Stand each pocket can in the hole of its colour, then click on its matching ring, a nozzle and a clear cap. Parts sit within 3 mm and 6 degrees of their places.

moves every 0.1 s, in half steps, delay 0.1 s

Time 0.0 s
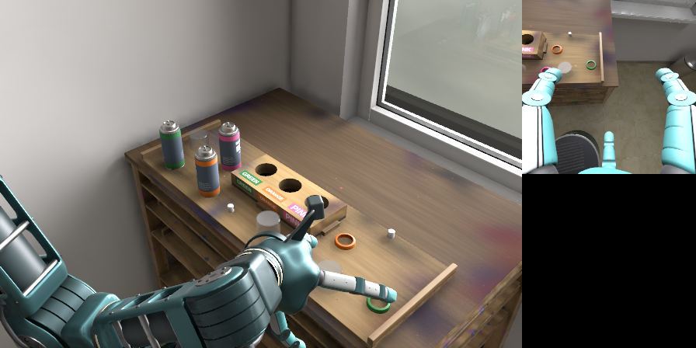C536 R517638364560572534524524406148t500416653i573542653m427542653e432630348

hold
B504500504
B514500514
B527501529
R505504509 B540502544
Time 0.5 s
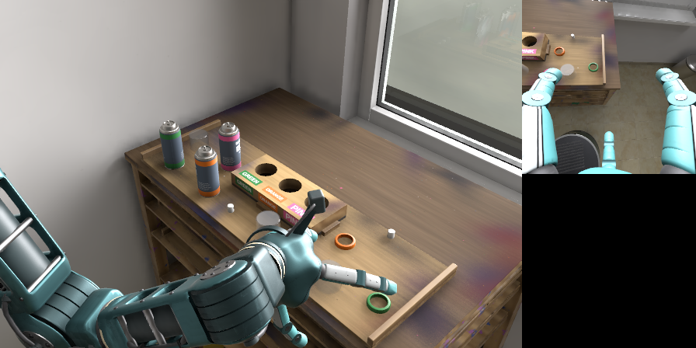C536 R518637368559572536527525407148t500416653i573542653m427542653e433630351

B551503554
B560503561
R501500506 B564504565
B565504568
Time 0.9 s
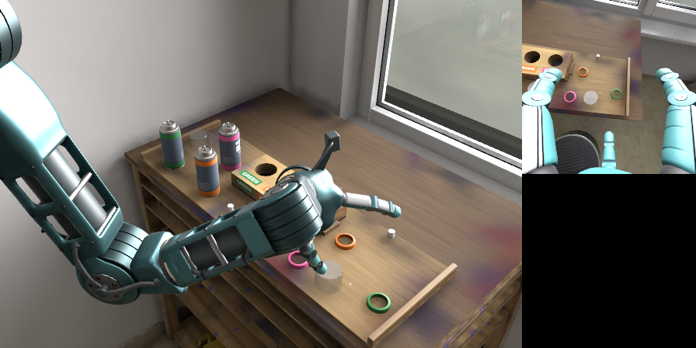C536 R528638407552572545541524412148t500416653i573542653m427542653e445630372

B562504565
B556503558
B548502550
B537502539
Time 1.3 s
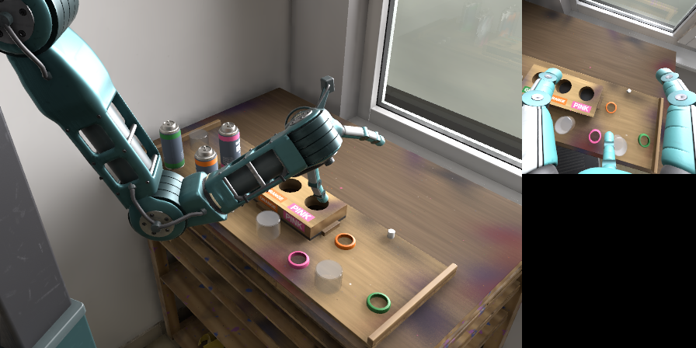C536 R530638452543573553557524421148t500416653i573542653m427542653e455630403

B524501525
R498496492 B511501510
R499496489
hold
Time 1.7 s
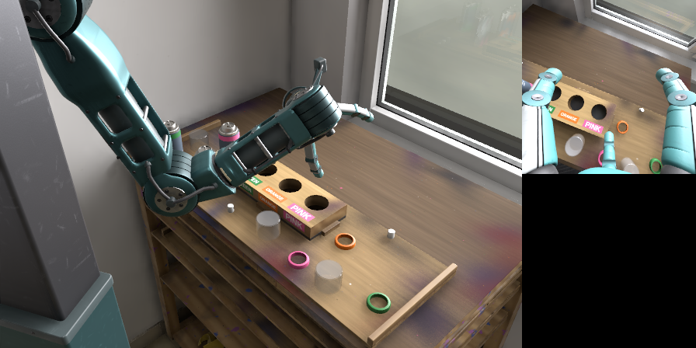C536 R529638467540573556561524425148t500416653i573542653m427542653e458630417

hold
hold
hold
hold
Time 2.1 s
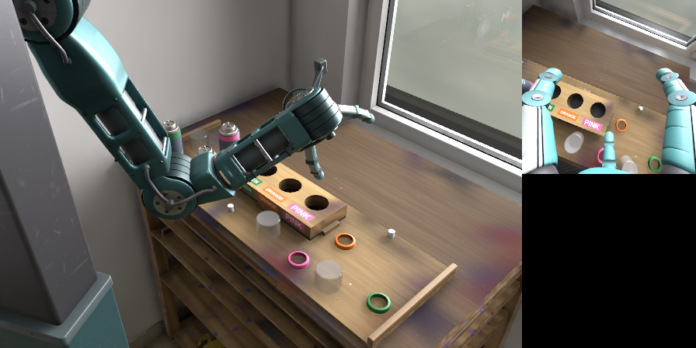C536 R529637465540572556561524425148t500416653i573542653m427542653e458630416

hold
hold
hold
hold
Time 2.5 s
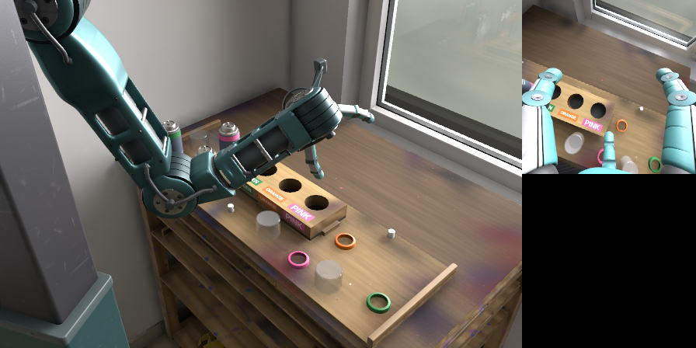C536 R529637465540572556561524425148t500416653i573542653m427542653e458630416

R493502516499502503500t500505500i495497500m505497500 B500500500
R483506530499504507500t500511500i491495500m509495500
R466510554499508514500t500511500i490494500m510494500
R450512574499514519500t500509500i491495500m509495500
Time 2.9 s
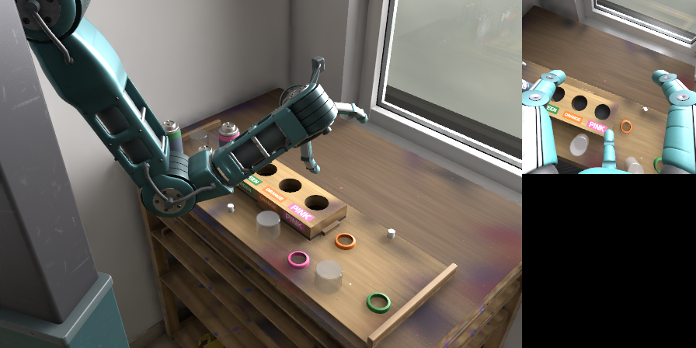C536 R526638470539574555559526424136t500424653i566538653m434538653e457630417

R441514586497516520500t500506500i491495500m509495500
R435514589497516523500t500505500i491495500m509495500
R432514584497514523500t500506500i491495500m509495500
R428516580497514523500t500507500i491495500m509495500
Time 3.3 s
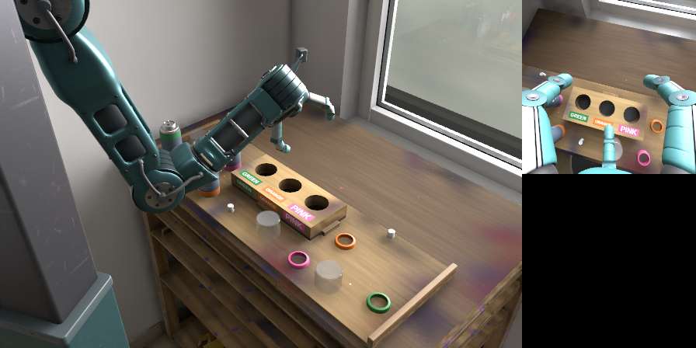C536 R513641487532581549545532417114t500432653i555532653m445532653e450632422

R425516574494516522500t500508500i490494500m510494500
R421514572493516520500t500508500i490494500m510494500
R416514570491516521500t500508500i490494500m510494500
R414516567491514521500t500508500i496498500m504498500
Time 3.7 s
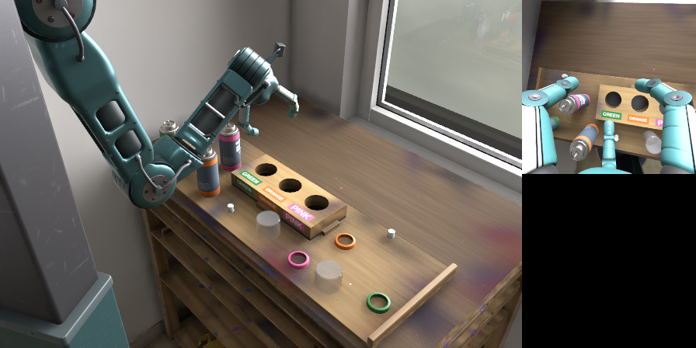C536 R497645502525588541530533411090t500442653i544525653m456525653e444633427

R413514561490514519500t500508500i496498500m504498500
R417514552490514519500t500508500
R435510539492512514500t500503499i495497499m505497499
R458508524496508509500t500516497i477487494m523487494
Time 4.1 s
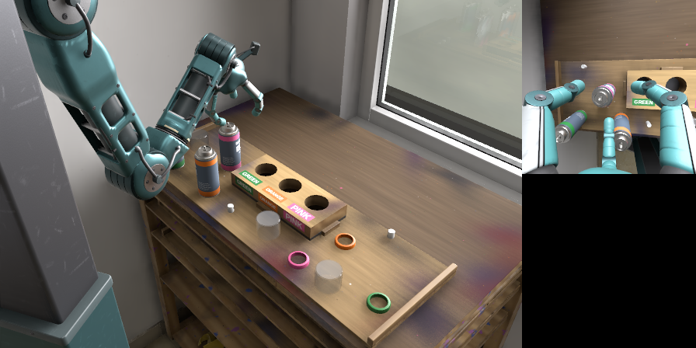C536 R479648514516594531517529406077t500451653i540523653m460523653e440633432

R481504511t500504500i499500500m501500500
hold
R500500500
hold
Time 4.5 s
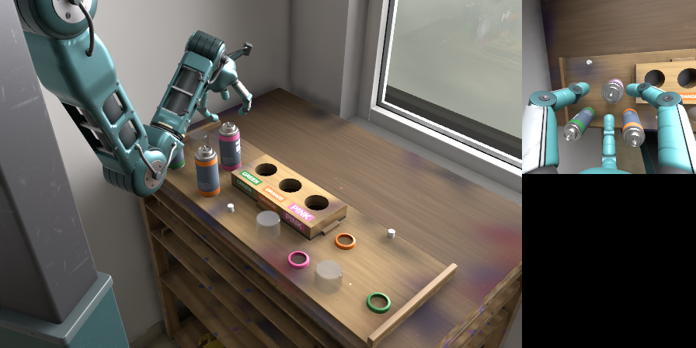C536 R475649516514594530514528405066t500457652i535520652m465520652e439633433

hold
hold
R500512500
R500530500
R498554501
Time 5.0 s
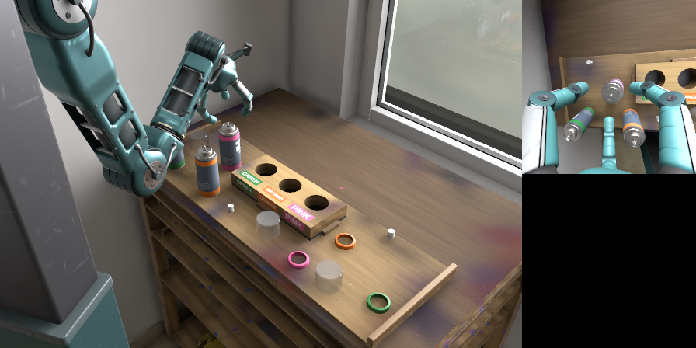C536 R475650516514594530514528405071t500456653i538522653m462522653e439633433

R498570501
R497574502
R498566501
R498548501
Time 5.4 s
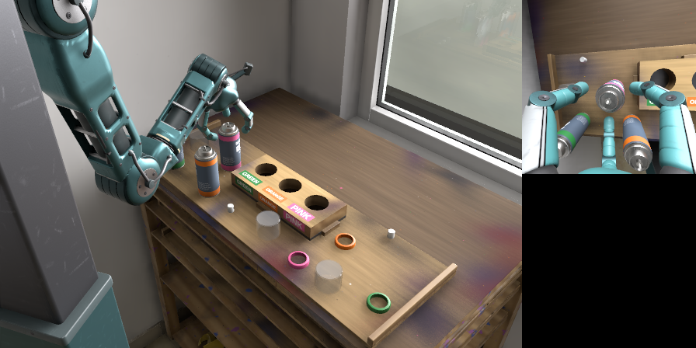C536 R475663516514594530514528405071t500456653i538522653m462522653e436634429

R500530500500500500500
R500514500
hold
hold
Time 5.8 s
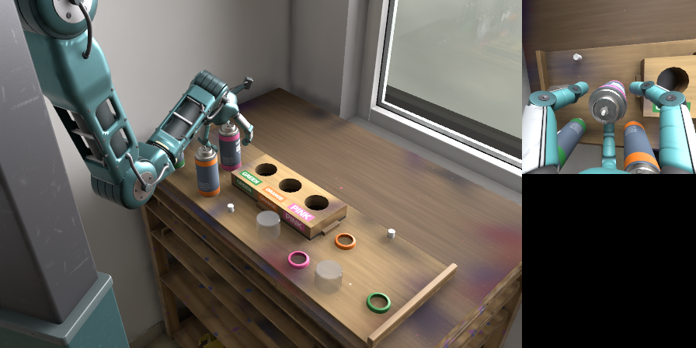C536 R474670516514594530514528405071t500456653i538522653m462522653e435634427

hold
Rt500506500i495497500m505497500
Rt500511500i490494500m510494500
Rt500512500i489494500m511494500
Rt500505500i496498500m504498500
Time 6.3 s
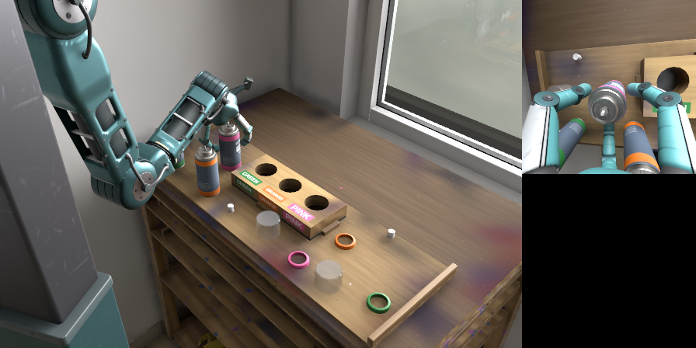C536 R474670516514594530514528405057t500464653i532518653m468518653e435634427

Rt500505498i494497498m506497498
Rt500511496i487492495m513492495
Rt500517494i479488491m520488491
hold
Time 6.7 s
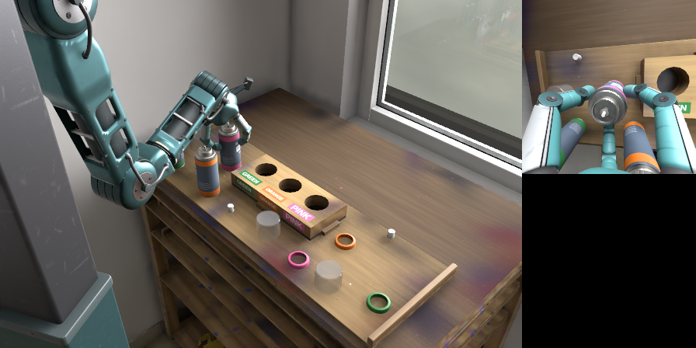C536 R474670516514594530514528405049t500467652i528516652m472516652e435634427

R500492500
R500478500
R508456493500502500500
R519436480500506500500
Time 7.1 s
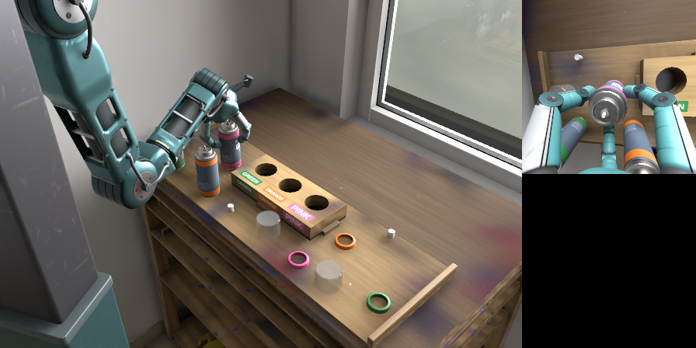C536 R474668516514594530514528405048t500468652i528516652m472516652e435634427

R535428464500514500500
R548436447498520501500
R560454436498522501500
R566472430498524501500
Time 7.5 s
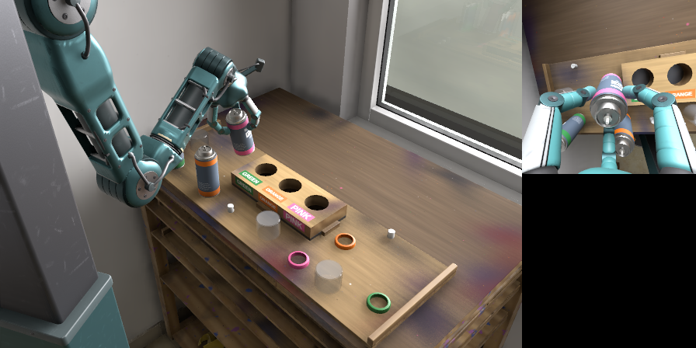C536 R483654508517595528503528404046t500469652i527516652m472516652e437634428

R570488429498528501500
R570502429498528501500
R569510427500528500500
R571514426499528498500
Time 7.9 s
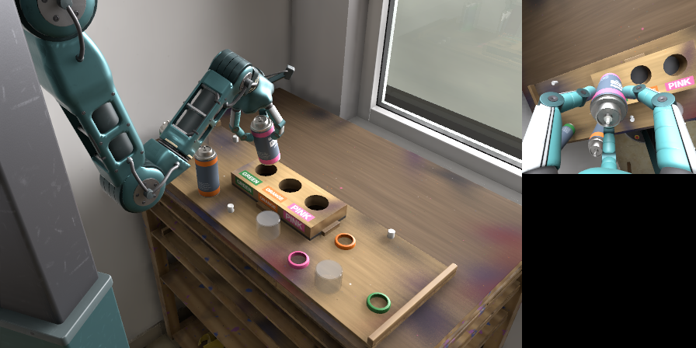C536 R498653493521595524485527405046t500469652i527515652m472516652e439634425

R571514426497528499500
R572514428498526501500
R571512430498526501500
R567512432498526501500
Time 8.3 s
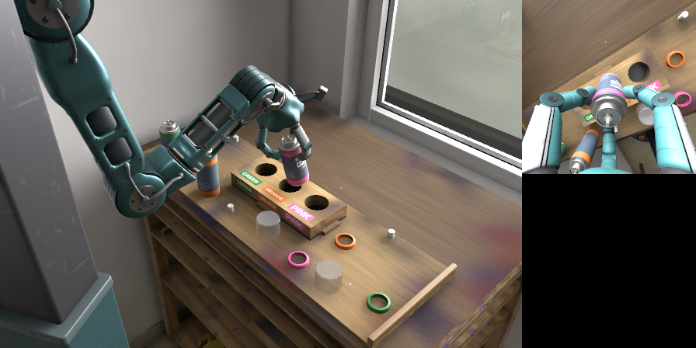C536 R513656478524595519466527410046t500469652i527515652m472516652e441634422

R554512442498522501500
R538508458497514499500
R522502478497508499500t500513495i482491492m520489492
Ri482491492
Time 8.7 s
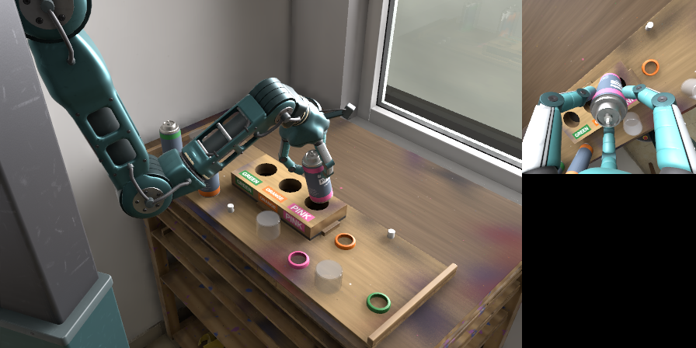C536 R524658467526596514454525415046t500469652i527515652m472516652e444634421

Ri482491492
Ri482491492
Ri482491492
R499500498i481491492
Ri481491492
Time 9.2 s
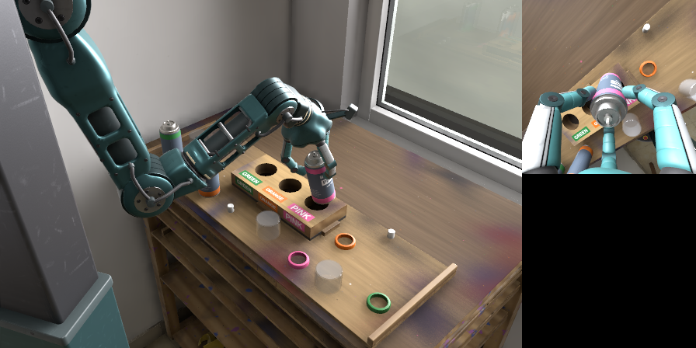C536 R524658467526596514454525415046t500469652i527515652m472516652e445633421

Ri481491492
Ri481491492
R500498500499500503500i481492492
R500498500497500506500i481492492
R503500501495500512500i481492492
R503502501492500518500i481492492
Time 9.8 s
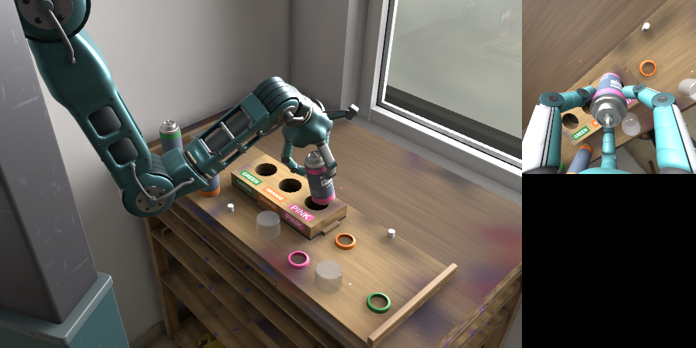C536 R524658466524596513453523415046t500469652i527515652m472516652e446633422

R504502500490500524500i481492492
R505502502490500524500i481492492
R504508500494500517500i481492492
R500516500i481492492
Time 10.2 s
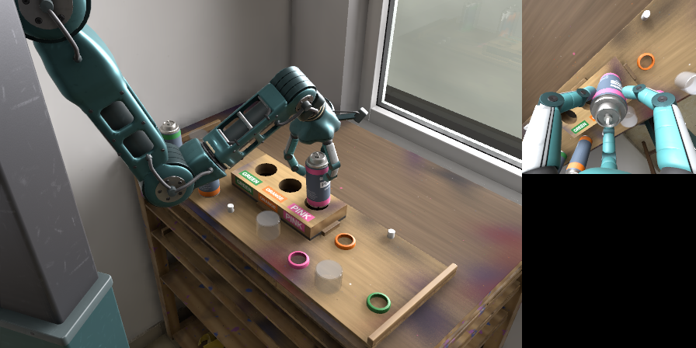C536 R525659466509599506450510414046t500469652i527515652m472516652e455630425

R498526501498500501500i481492492
R498536501i481492492
R500536500i481492492
R500526500i481492492m520489491
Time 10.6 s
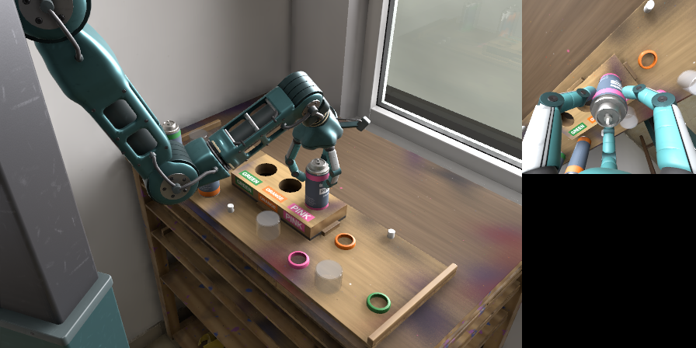C536 R525664466506600504450507413046t500469652i527515652m472516652e455630425

R500514500i481492492m520489491
Ri481493492
Ri481493492m519490492
Ri481493492m519490492
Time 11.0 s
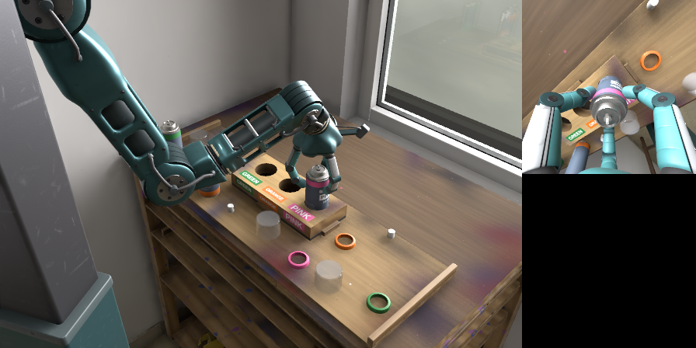C536 R525668467506600505450507414046t500469652i527515651m472516651e454631425

Ri481493492m519490492
Rt500507498i490496497m510495497
Rt500499500i500500501m501500500
R499502498i501500500m499500500
Rt500499500i501501500m499501500
R500500500t500498500i501501500m499501500
R500498500t500498500i502501500m498501500
R500488500t500490500i508505500m492504500
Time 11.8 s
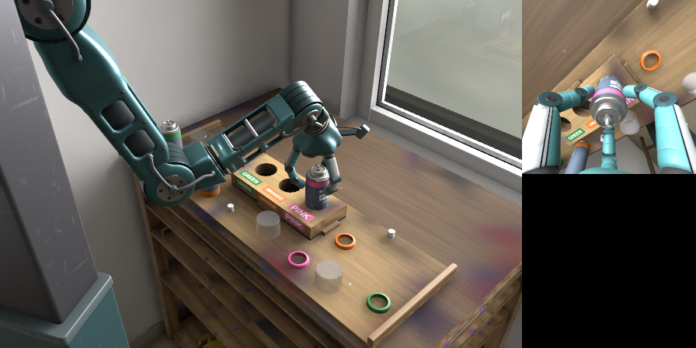C536 R525668466506600505450507414051t500467652i529517652m470517652e454631425

R500474500t500490500i509505500m492505500
R493452499501500497500
R483428498505500493500
R461424497507492487500m499501501
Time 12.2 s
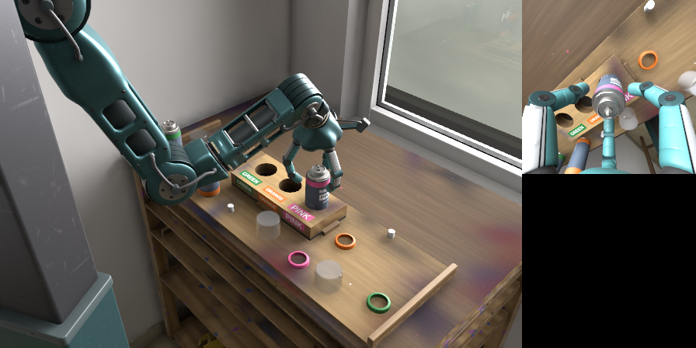C536 R524662466507600505450508414069t500457652i537521652m463521652e455630425

R439440493506482483500
R418462498505474481500t500500501
R404478506505470481500
R401490519503468485500i501500501
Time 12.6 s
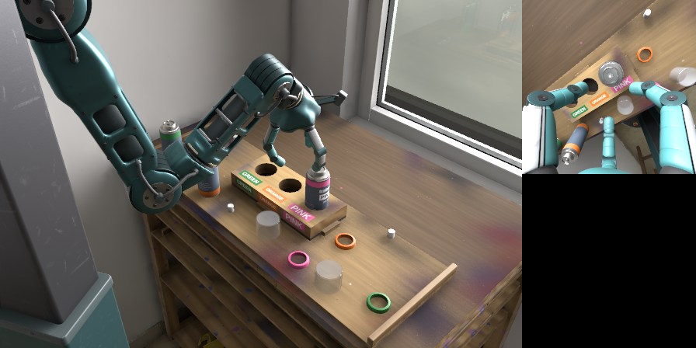C536 R513650466518598511462517409071t500456652i538522652m462522653e446633422

R407500534500468488500
R414506546497468495500
R413510554495466498500
R411512557493466499500
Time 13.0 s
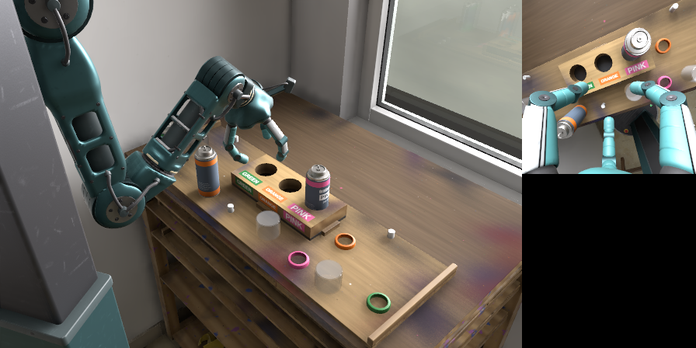C536 R494649472524596517485521403072t500456653i539522653m462522653e432635417

R409512558493466499500
R410510555494468497500
R411508555495470496500
R425508547498474497500
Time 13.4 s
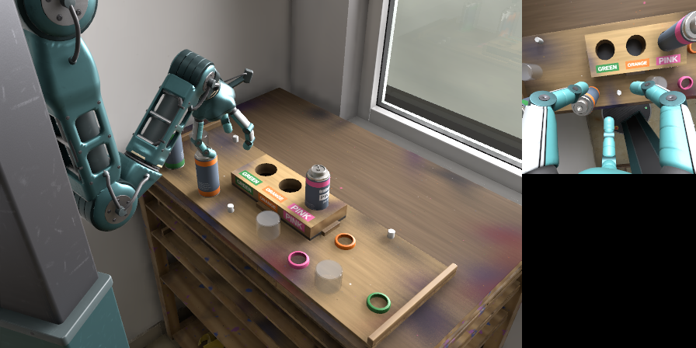C536 R475651483522596517509515402072t500456653i539522653m462522653e428636415

R447506532501480497500
R471504518501488497500
R488502507
hold
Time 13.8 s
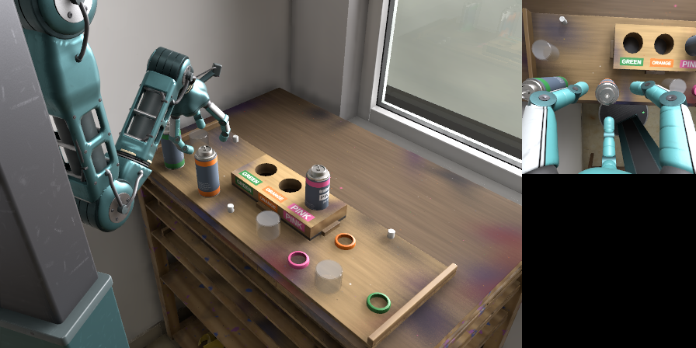C536 R462652490522596519524513404072t500456653i539522653m462522653e427636414

hold
hold
hold
R500512500
R500526500
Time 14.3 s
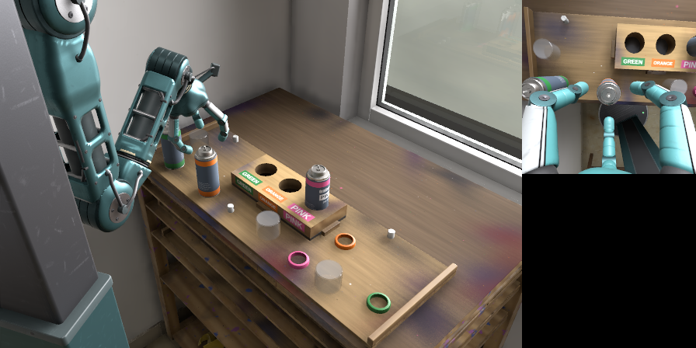C536 R462652491522596519524513404072t500456653i539522653m462522653e427636414

R500546500
R500560500
R500564500
R500554500
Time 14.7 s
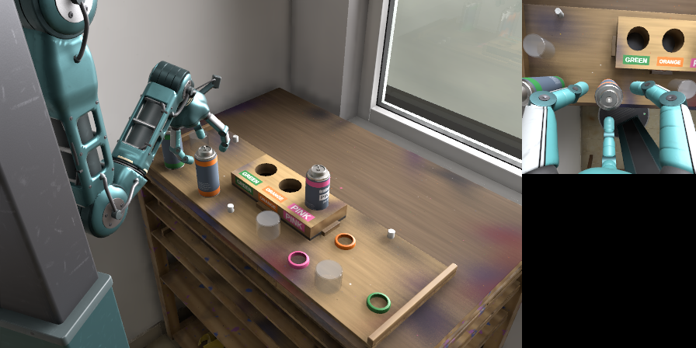C536 R462661491522596519524513404072t500456653i539522653m462522653e425636410

R500538500
R500524500
R500512500
hold
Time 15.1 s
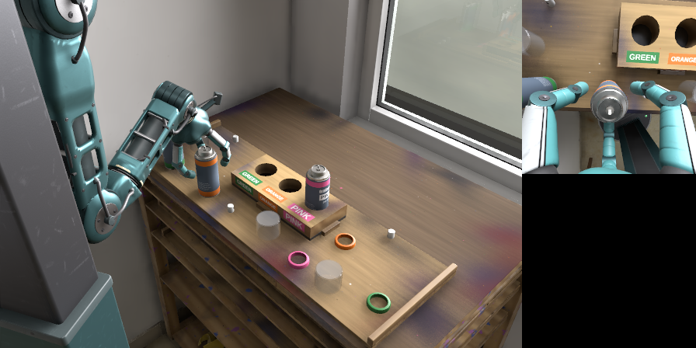C536 R462670491522596519524513404072t500456653i539522653m462522653e423635407

hold
hold
Rt500506500i495497500m505497500
Rt500512500i490494500m510494500
Rt500513500i489494500m511494500
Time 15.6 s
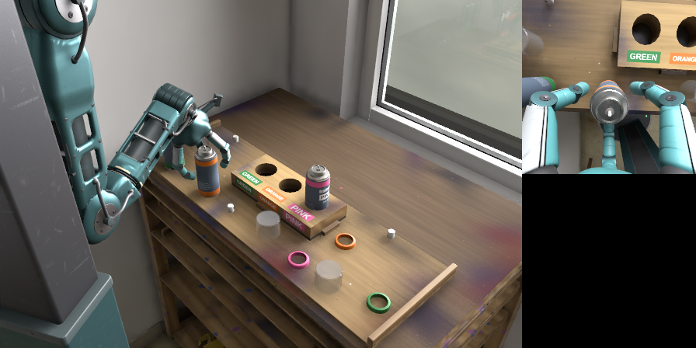C536 R462670490522596519524513404067t500459653i537521653m464521653e423635407

Rt500505500m507496500
Rt500506498i493496498m507496498
Rt500511496i487492495m513492495
Rt500518494i480488491m520488491
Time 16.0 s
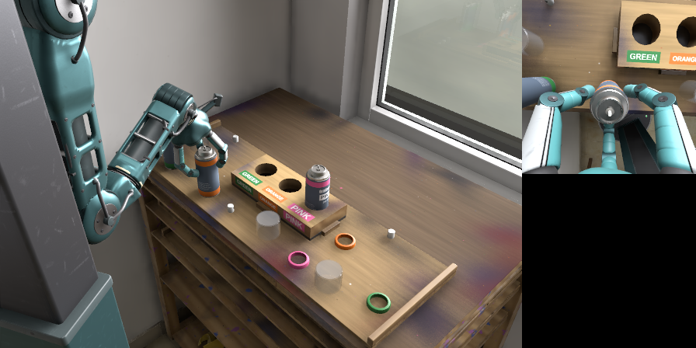C536 R462670490522596519524513404050t500467653i529517653m471517653e423635407

Rt500517494m520488491
R500492500
R500480500
R512460498
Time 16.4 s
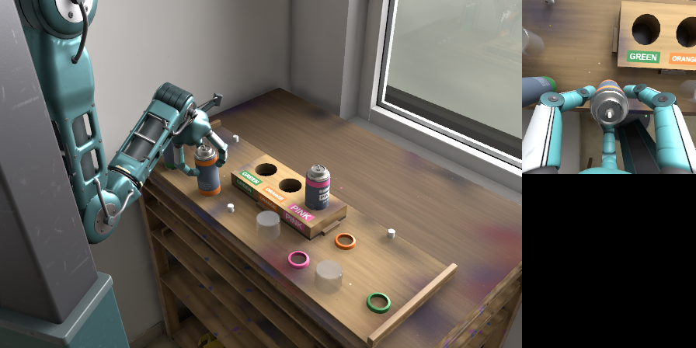C536 R462669491522596519524513404047t500469652i528516652m472516652e423635407

R531440494500498500500
R554432490
R573438487500498500500
R588460485500496500500
